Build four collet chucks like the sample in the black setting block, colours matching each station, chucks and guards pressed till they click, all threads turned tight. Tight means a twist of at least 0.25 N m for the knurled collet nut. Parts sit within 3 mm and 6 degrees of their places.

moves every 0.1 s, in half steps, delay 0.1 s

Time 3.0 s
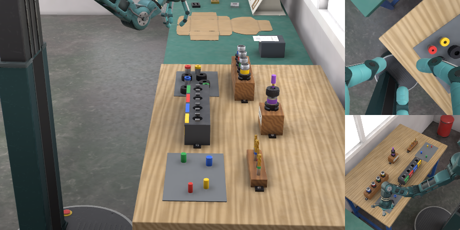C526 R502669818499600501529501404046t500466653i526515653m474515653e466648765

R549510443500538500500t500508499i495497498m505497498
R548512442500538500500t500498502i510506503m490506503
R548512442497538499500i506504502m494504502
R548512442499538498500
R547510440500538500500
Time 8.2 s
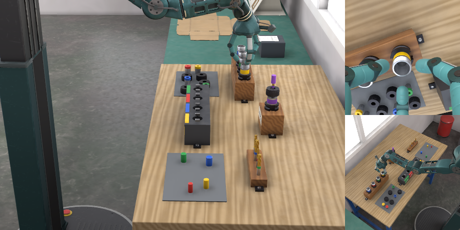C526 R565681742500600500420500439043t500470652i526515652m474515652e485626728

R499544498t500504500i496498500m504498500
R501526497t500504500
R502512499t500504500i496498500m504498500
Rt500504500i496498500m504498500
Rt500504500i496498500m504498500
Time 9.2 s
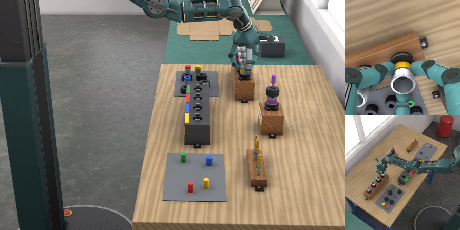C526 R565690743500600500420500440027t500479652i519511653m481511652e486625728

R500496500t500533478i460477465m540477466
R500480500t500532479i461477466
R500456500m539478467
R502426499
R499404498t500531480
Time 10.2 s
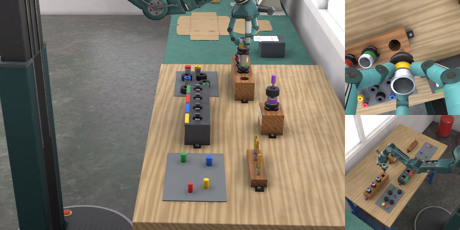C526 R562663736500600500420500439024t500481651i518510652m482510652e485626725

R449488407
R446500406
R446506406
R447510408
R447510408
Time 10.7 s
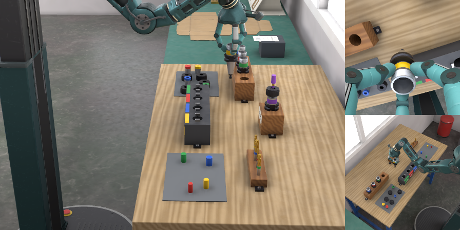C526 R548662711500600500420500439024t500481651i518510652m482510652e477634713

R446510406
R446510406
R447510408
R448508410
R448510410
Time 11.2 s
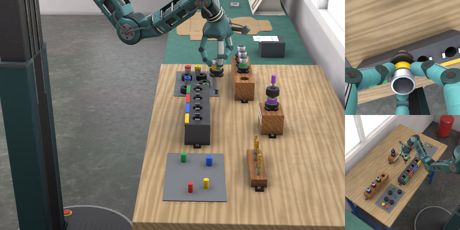C526 R534666686500600500421501439024t500481651i518510652m482510652e468639701

R447510408
R450508413
R455506422
R464504440
R475502459
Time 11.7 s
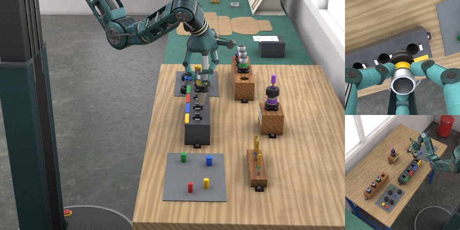C526 R521669662500600500420500439024t500481651i518510652m482510652e461640690

R487500480
hold
hold
hold
hold
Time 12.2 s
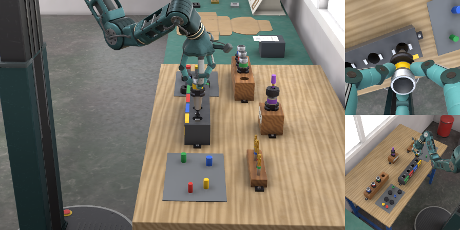C526 R519670658500600500421500439024t500481651i518510652m482510652e459639687

hold
R498510501
R498526501
R497542504
R498548501
R498554501
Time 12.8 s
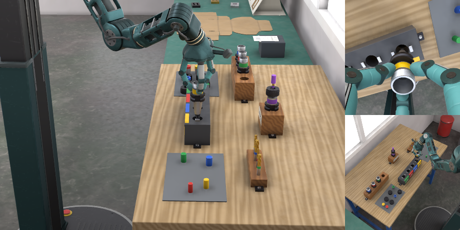C526 R519675658500600500420500439024t500481651i518510652m482510652e458641688

R500550500
R500542500
R498532501
R498522501
R498516501
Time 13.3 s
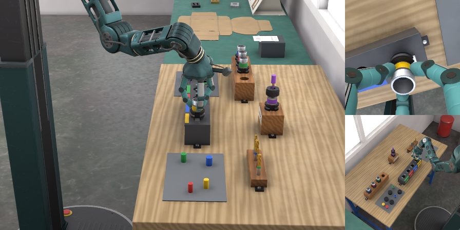C526 R518689658500600500420500439024t500481651i518510652m482510652e455643690

R498514501
R498522501
R498528501
R498534501
hold
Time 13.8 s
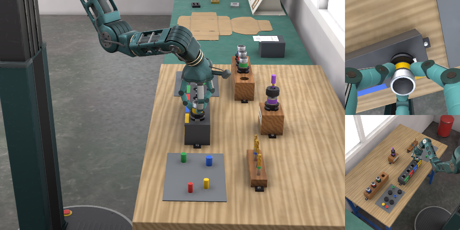C526 R519691659501600499420501439024t500481651i518510651m482510651e455643690

hold
R498516501t500524486i469482478m531482478
R498500501t500509496i488493495m512493495
R498498501t500499500i500500501m500500501
Rt500499500i501500500m499500500
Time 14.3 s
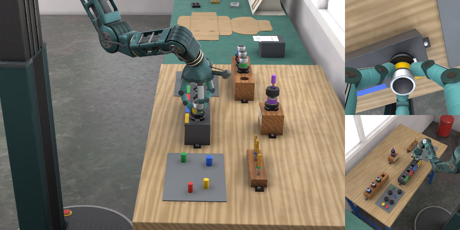C526 R519690659501600500420500439025t500480651i518510652m482511651e455643690

Rt500499499i501501499m500500499
R498496501t500499499i501501499m499500499
R500480500t500496500i503502500m497502500
R500458500t500494501i504502500m496503501
R500434500m496502501
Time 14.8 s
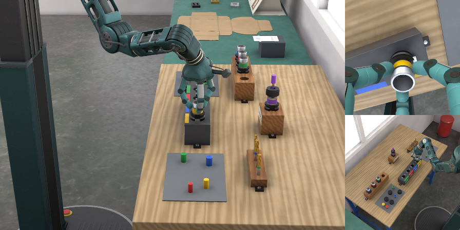C526 R518688659500600500420500439032t500476651i521512652m479512651e455643690

R500418500t500496501i504502501m496502501
R500410500500502500500
R500414500
R500432500501502502500
R500454500501502502500
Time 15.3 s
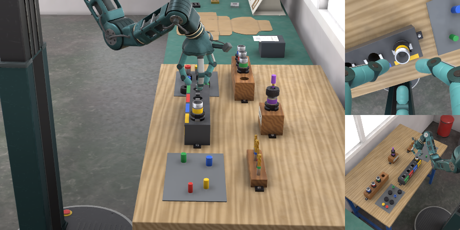C526 R518667659501600499420500440043t500470652i526515653m475515653e459639687

R500476500
hold
hold
hold
B500500502
B500500509
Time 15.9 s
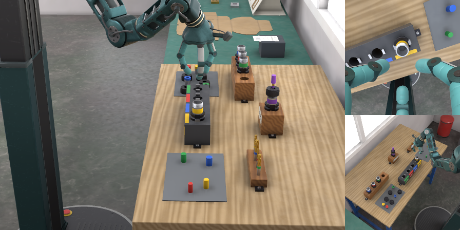C526 R518661659500600500419500441043t500470652i526515653m474515653e461637685

B500500519
B500500529
R502500504 B500500537
B500500546
B500500554
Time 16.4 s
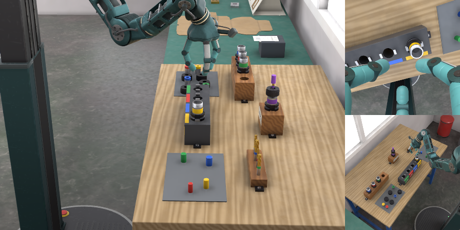C526 R523661668500600500424500435043t500470652i526515653m474515653e464637690

R499500503 B500500560
B500500567
B500500572
B500500576
B500500579
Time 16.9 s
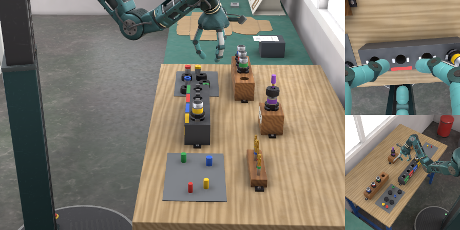C526 R533661700500600500442500419043t500470652i526515653m474515653e470637707

B500500581
B500500581
B500500580
B500500579
B500500576
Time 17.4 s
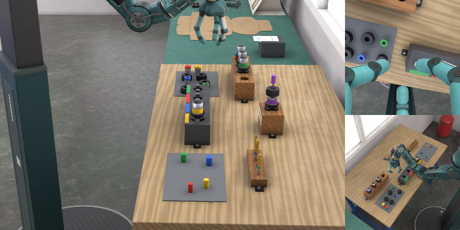C526 R534661741500600500469500405043t500470652i526515653m474515653e472637730

B500500571
B500500566
B500500560
B500500553
B500500545
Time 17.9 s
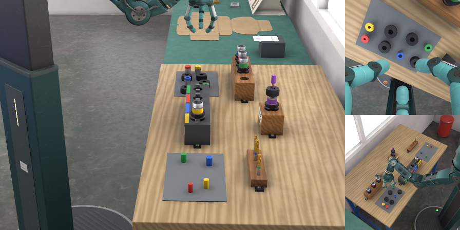C526 R525661776500600500495500400043t500470652i526515653m474515653e468637749

B500500536
R502500499 B500500527
B500500518
R503500496 B500500508
B507500505
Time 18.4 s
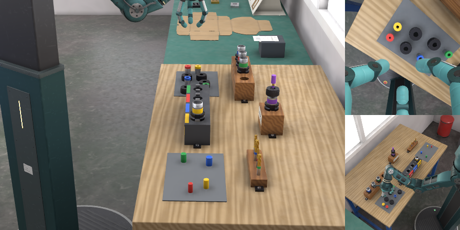C526 R518661792500600500507500400043t500470652i526515653m474515653e465637758

B522500509
B537500517
R507506512 B545501522
B544501522
B534501516
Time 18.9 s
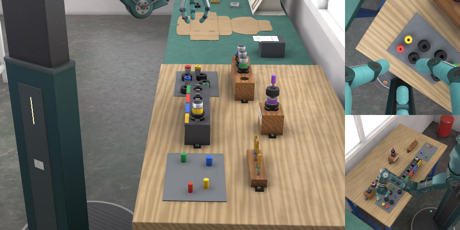C526 R522660808500600500512500401043t500470652i526515653m474515653e471637772

B518500508
hold
hold
hold
hold
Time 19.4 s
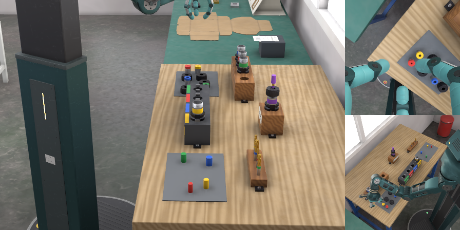C526 R525661820500600499515499401043t500470652i526515653m474515653e475637782

hold
hold
hold
hold
hold
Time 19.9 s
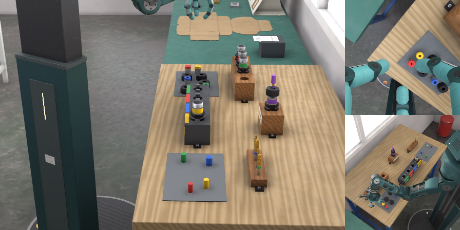C526 R526661820500600500515500401043t500470652i526515653m474515653e475637781

R508504486500508500500
R522512474500516500500
R533518457500524500500
R540518439500530500500
R543520428500534500500
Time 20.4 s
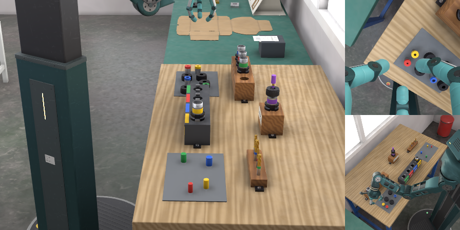C526 R530663814500600500504500400043t500470652i526515653m474515653e476638778

R545522427500536500500
R547522428500536500500
R548522430499538498500
R548522430499538498500
R547522428499536498500
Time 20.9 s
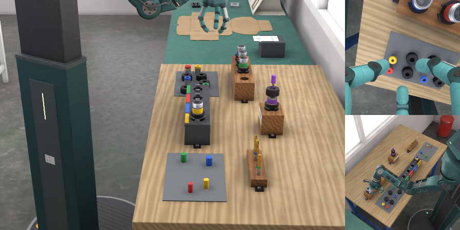C526 R542669795499600500471500404043t500470652i526515653m474515653e478638769

R547522428499536498500
R547522428499538498500
R549522427499538498500
R548522430499536498500
R546522434499534498500
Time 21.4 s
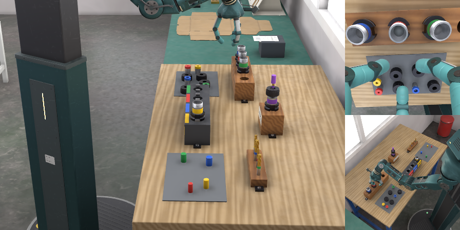C526 R556675775499600500439500421043t500470652i526515653m474515653e482635761

R541518438499532498500
R532514450499526498500
R521510468499518498500
R510504485
hold
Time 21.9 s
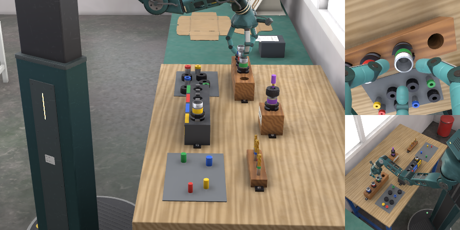C526 R566680760499600500420500439043t500470652i526515653m474515653e486629755

R500500500
hold
R500502500
R500512500
R498524501
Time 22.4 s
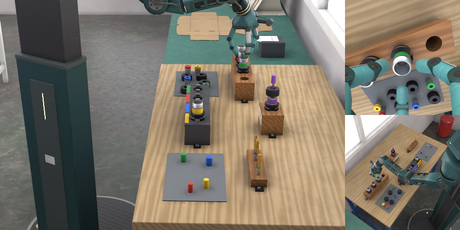C526 R566680760500600500420500440043t500470652i526515653m474515653e487629755

R499536503
R501542502t500502500i497498500m503498500
R500534500t500505500i495497500m505497500
R500522500502500499500
R500512500t500505500i495497500m505497500
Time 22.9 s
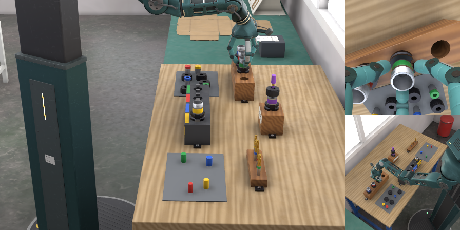C526 R566689760500600500420500440036t500473652i523513653m478513653e486630755

Rt500505500i495497500m505497500
R500500500t500505500i495497500m505497500
Rt500502500i499499499m501500499
Rt500512494i482490490m517490490
Rt500525486i468481477m532482477
Rt500533478i459476464m541477465
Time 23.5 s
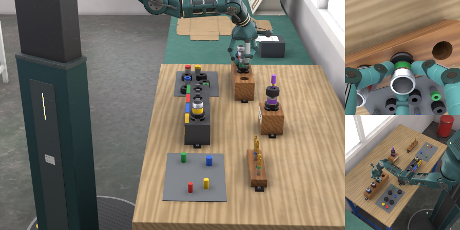C526 R566690760500600500420500440027t500478652i519511653m481511652e486630755

Rt500532479i460477465
R500496500i460477466
R500478500t500531480m539477467
R500456500
R500428500
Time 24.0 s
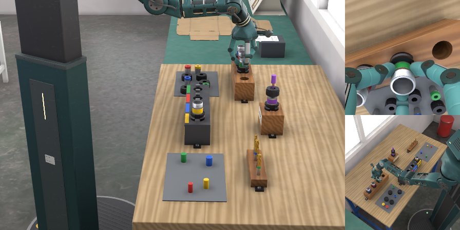C526 R566690760500600500420500440024t500480651i518510652m482510652e486630755

R497408499
R492406493
R482418485
R463440466
R443462447
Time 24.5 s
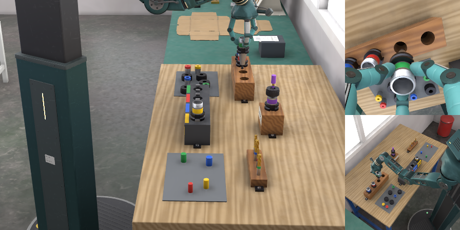C526 R564669759500600500420501440024t500480651i518510652m482510652e487629754

R429488434
R423502431
R419508428
R420510430
R422512429
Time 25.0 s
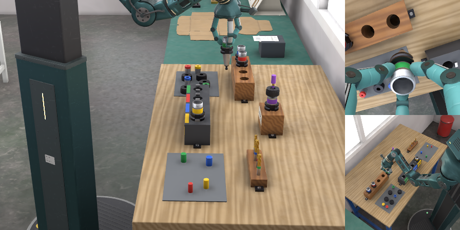C526 R546666741501600500420501440024t500480651i518510652m482510652e475639746

R422512429
R427512433
R432510439
R446506452
R464504467
